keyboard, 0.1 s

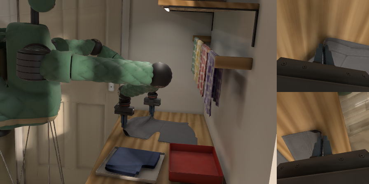R -57 667 1886, 0 100 0, -96 0 28, 5. L 124 688 2193, 1 100 0, 96 -1 -28, 5. Base. Camera 1529, 1 23 97, 100 -5 0

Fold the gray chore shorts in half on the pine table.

R> d6 r10 s2 z2 L> d3 r5 s1 x5
